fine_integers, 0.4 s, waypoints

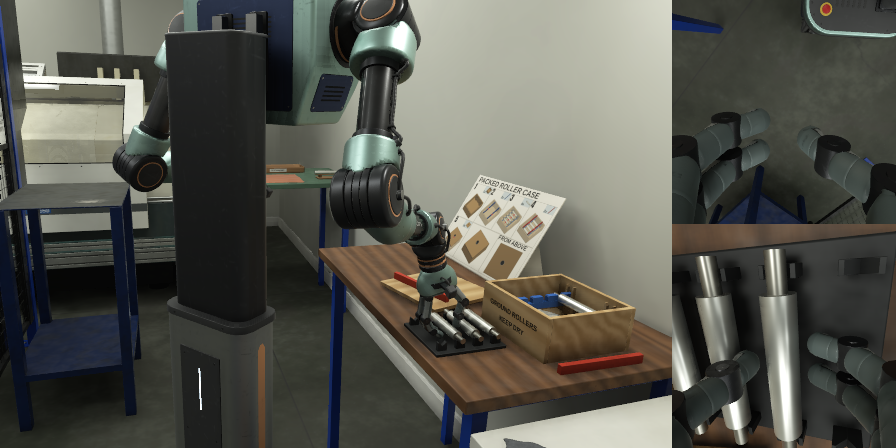R 245 -331 33, 22 -19 -96, -73 62 -29, 32, tips 0 -25 145, 12 24 147, -12 24 146. L 302 300 137, 0 0 -100, -100 0 0, 18, tips 0 18 145, 12 -17 147, -12 -17 147. Base. Camera -787 -681 525, 82 52 -24, 54 -84 3
24468,-33081,3341,-12515,27164,-4069,3182,0,-2519,14529,1151,2362,14667,-1152,2386,14644,30201,30023,13683,-22232,22184,-42,1787,0,1775,14537,1152,-1737,14694,-1151,-1705,14663,0,0,0

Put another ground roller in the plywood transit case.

24515,-33048,3319,-12480,27219,-4005,1842,0,-1844,14527,1152,1591,14669,-1151,1616,14646,30189,29990,13709,-22168,22297,-19,1797,0,1731,14537,1151,-1749,14693,-1152,-1712,14658,0,-4,4
